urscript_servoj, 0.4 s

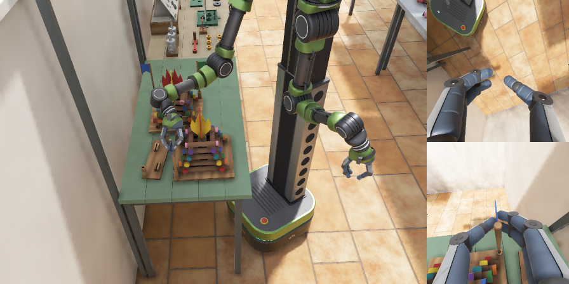R joints -5 17 75 64 -95 17, 618 13 1065, 50 70 -51, 83 -55 6, 0, tips 0 -10 145, 12 7 146, -12 6 147. L joints 80 -12 129 -23 -84 -147, 98 560 1084, 0 0 -100, -46 89 0, 20, tips 0 19 145, 12 -17 146, -12 -18 147. Torso joints 818. Base. Camera 1005 1087 2203, -34 -62 -71, -85 52 -4
servoj([-0.0849, 0.2944, 1.3017, 1.1225, -1.6572, 0.3032]) # right
rq_move(255) # right
set_thumb([0.000, -0.010, 0.145]) # right
set_index([0.012, 0.007, 0.146]) # right
set_middle([-0.012, 0.006, 0.147]) # right
servoj([1.3933, -0.2061, 2.2471, -0.3992, -1.4614, -2.5653]) # left
rq_move(216) # left
set_thumb([0.000, 0.019, 0.145]) # left
set_index([0.012, -0.017, 0.146]) # left
set_middle([-0.012, -0.018, 0.147]) # left
set_torso([0.818])
set_base([0.000, 0.000, 0.0000])

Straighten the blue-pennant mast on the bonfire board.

servoj([-0.0851, 0.2942, 1.3067, 1.1215, -1.6594, 0.3088]) # right
rq_move(215) # right
set_thumb([0.000, -0.020, 0.145]) # right
set_index([0.012, 0.017, 0.146]) # right
set_middle([-0.012, 0.018, 0.146]) # right
rq_move(215) # left
set_index([0.012, -0.018, 0.146]) # left
set_base([0.000, 0.000, 0.0002])
